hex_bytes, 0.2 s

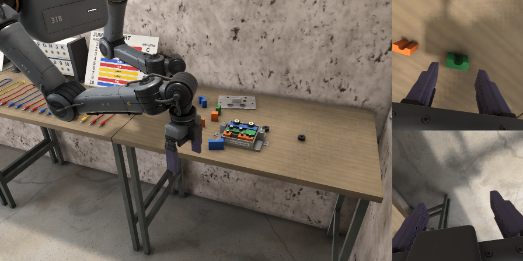R -44 556 718, 0 100 0, -59 0 -81, 94. L -91 691 1224, 0 100 0, -100 0 -5, 55. Base. Camera 775, -1 55 84, 100 3 0

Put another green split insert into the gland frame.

8008008008008008000007F77F68E080280082F6A3800800800
